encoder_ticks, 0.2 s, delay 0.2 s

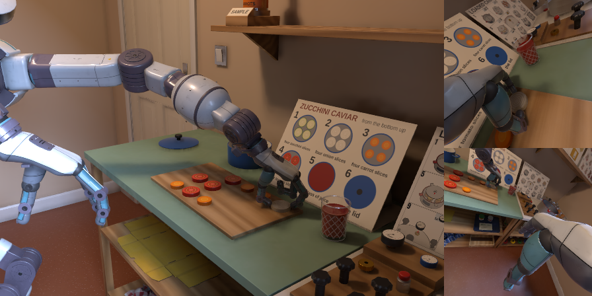R joints 50 135 -39 135 85 -17 40, 490 -490 186, 0 0 -100, 100 0 0, 119, tips 21 -14 152, 30 130 154, 6 130 155. L joints 126 0 -115 51 80 -42 48, 987 -167 19, 1 -1 -100, -96 28 -2, 30, tips 23 -23 138, 24 -93 140, 9 -54 82. Torso joints 332. Base. Camera 731 -1199 543, 8 95 -32, 100 -9 0
2621,3584,1601,3589,3015,1853,2505,119,21,-14,152,30,130,154,6,130,155,3485,2047,735,2630,2963,1569,2590,30,23,-23,138,24,-93,140,9,-54,82,332,0,0,2048

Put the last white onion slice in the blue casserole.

2621,3584,1601,3589,3015,1853,2505,119,21,-14,152,30,130,154,6,130,155,3500,2053,750,2639,2969,1550,2581,28,23,-25,137,24,-92,139,9,-54,83,332,0,0,2048
